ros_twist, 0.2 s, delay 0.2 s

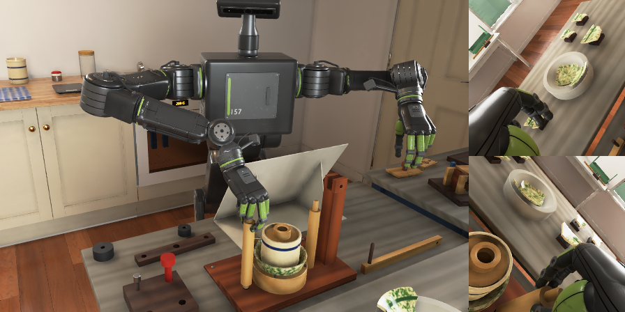R 464 -75 974, 3 -3 -100, 84 54 1, 19, tips 16 27 124, 24 60 125, 5 63 125, -10 43 56, -22 42 51. L 410 336 1098, 0 0 -100, -99 14 0, 54, tips 15 -12 124, 24 -81 126, 6 -82 125, -10 -40 66, -22 -39 60. Base. Camera 1284 -286 1483, -91 18 -37, 19 98 3

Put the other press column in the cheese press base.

right_twist: {linear: {x: 0.000, y: 0.001, z: -0.011}, angular: {x: 0.04, y: 0.08, z: 0.04}}
right_gripper: {position: 0.004}
right_thumb: {thumb_x: 0.000, thumb_y: 0.000, thumb_z: 0.000}
right_index: {index_x: 0.000, index_y: 0.000, index_z: 0.000}
right_middle: {middle_x: 0.000, middle_y: 0.000, middle_z: 0.000}
right_ring: {ring_x: 0.000, ring_y: 0.000, ring_z: 0.000}
right_little: {little_x: 0.000, little_y: 0.000, little_z: 0.000}
left_twist: {linear: {x: 0.000, y: 0.000, z: 0.000}, angular: {x: 0.00, y: 0.00, z: 0.00}}
left_gripper: {position: 0.054}
left_thumb: {thumb_x: 0.000, thumb_y: 0.000, thumb_z: 0.000}
left_index: {index_x: 0.000, index_y: 0.000, index_z: 0.000}
left_middle: {middle_x: 0.000, middle_y: 0.000, middle_z: 0.000}
left_ring: {ring_x: 0.000, ring_y: 0.000, ring_z: 0.000}
left_little: {little_x: 0.000, little_y: 0.000, little_z: 0.000}
cmd_vel: {linear: {x: 0.000, y: 0.000}, angular: {z: 0.00}}
